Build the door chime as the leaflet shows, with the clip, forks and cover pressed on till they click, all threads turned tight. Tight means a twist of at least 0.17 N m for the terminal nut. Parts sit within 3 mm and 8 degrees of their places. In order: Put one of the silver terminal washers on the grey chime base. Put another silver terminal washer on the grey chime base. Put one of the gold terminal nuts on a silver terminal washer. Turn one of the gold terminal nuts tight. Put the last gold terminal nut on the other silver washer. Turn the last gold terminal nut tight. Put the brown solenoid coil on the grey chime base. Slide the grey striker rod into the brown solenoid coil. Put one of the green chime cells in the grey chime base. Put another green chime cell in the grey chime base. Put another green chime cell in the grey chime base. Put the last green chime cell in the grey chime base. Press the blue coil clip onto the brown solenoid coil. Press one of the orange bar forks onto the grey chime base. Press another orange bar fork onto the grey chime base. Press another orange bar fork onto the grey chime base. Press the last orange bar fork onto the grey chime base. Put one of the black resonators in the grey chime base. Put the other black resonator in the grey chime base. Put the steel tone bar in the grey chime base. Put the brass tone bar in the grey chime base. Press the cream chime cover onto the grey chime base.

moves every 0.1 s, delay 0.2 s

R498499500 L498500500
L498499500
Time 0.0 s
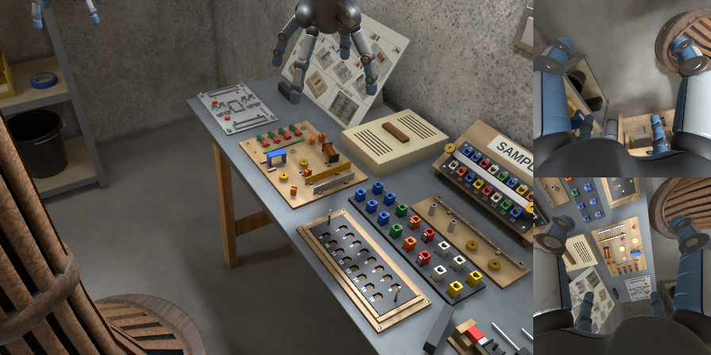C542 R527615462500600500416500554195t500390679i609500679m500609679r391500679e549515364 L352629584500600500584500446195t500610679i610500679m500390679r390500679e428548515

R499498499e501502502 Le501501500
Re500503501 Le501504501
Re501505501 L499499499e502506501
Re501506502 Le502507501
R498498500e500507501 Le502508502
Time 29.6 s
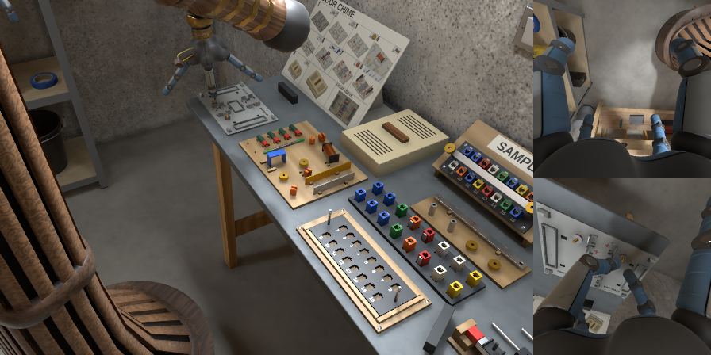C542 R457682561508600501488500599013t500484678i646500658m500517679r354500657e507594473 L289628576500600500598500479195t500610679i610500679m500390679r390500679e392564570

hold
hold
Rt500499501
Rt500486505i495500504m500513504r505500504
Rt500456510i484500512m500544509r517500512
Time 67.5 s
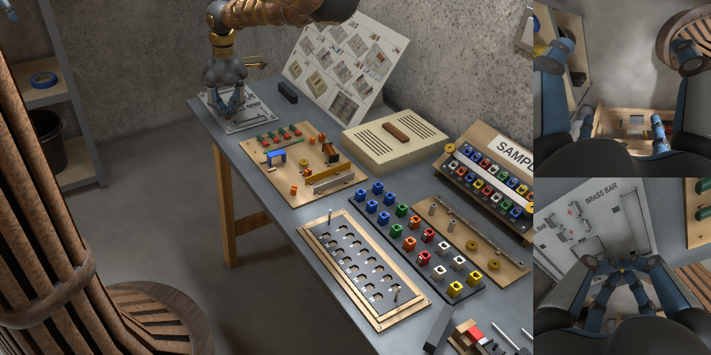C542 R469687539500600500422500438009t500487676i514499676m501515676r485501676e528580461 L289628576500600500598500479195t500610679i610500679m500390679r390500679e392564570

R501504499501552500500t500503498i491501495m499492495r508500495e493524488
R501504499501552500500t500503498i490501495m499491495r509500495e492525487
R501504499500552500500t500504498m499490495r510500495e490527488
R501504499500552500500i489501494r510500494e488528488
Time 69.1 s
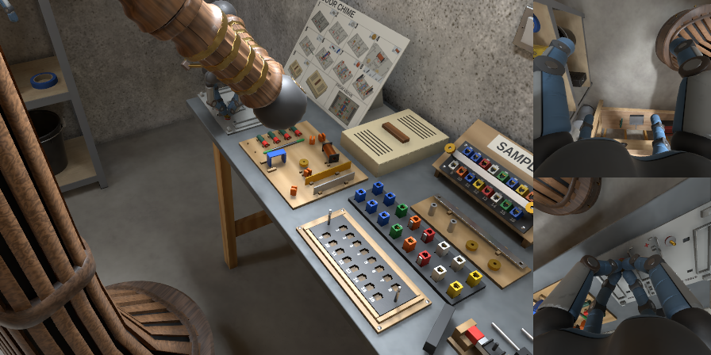C542 R469687539499600500578501563006t500488676i514498676m501514676r486500676e503622441 L289628576500600500598500479195t500610679i610500679m500390679r390500679e392564570

R500504498500557500500i495502497r505500497e469518495
R500504498501557499500t500502499i493502497m499495497r507500497e470515496
R500504498500556499500i493502496m499494497r507500496e472513497
R500504498500555499500t500503499i492502496r508500496e475511499
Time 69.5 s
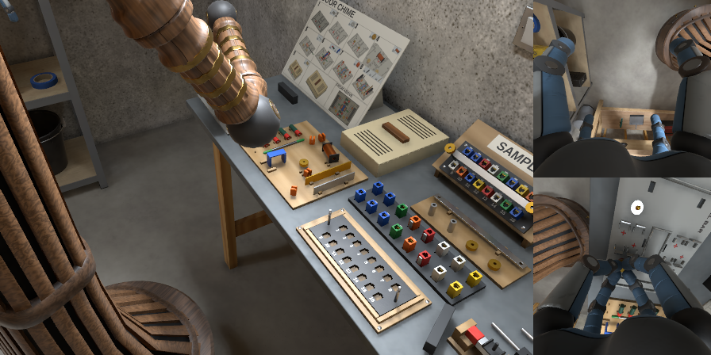C542 R469687539499600499598501482007t500488676i514498676m501514676r485500676e490630438 L289628576500600500598500479195t500610679i610500679m500390679r390500679e392564570

R500504499500554499500e478509499
R500504499500553500500t500502499i493501497e480507500
R500504498500536500500t500501499i494501497m500495497r506500497
R500504498500514499500t500500499i496501498m500496498r505500498
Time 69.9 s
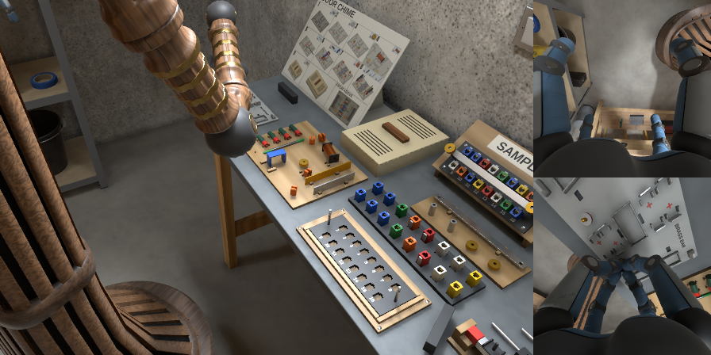C542 R469687539500600500544500410006t500488676i514499676m500514676r485500676e477636437 L289628576500600500598500479195t500610679i610500679m500390679r390500679e393564570

Rt500499500m500497498r504500498
R500504499500501500500t500501500m500496498r505500498
Rt500503499i493501496m500494496r508500496
Rt500503498i492501495m500492495r509500495
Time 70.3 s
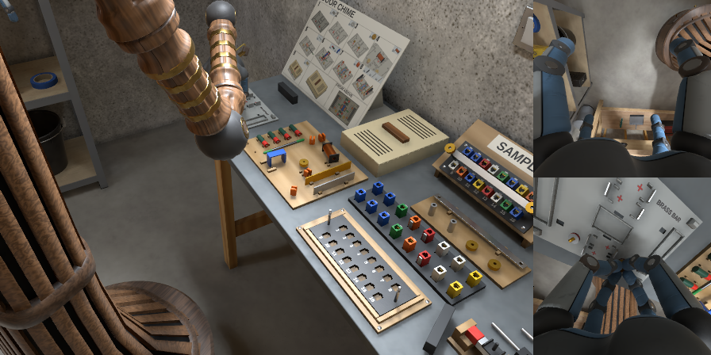C542 R469687539500600500523500403007t500488676i514499676m500514676r485500676e475636437 L289628576500600500598500479195t500610679i610500679m500390679r390500679e393564570

R500502498t500502499i493501496m500493496r508500496
R501500498m499494496r507500496
R501499498t500499500i496501498m499497498r504500498
Rt500493502i503501501m499503501r497500501
Rt500489503i509501502m500509503r492500502
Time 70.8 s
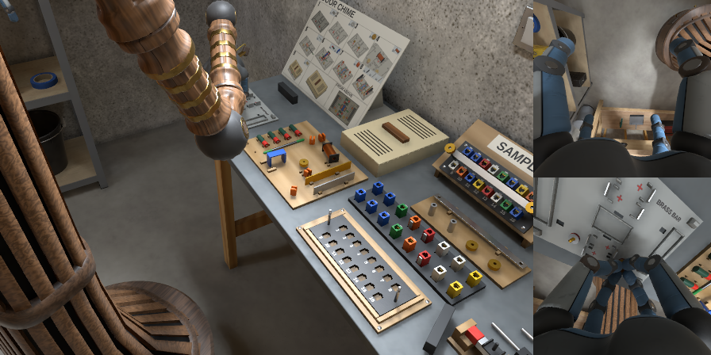C542 R469687539500600500523500403006t500488676i514499676m501514676r485500676e475637437 L289628576500600500598500479195t500610679i610500679m500390679r390500679e392564570

R500499499t500489503i510501503m500510503r490500503
Rt500494501r493500502
R500500499501498500500
R500500499501482500500i502500500
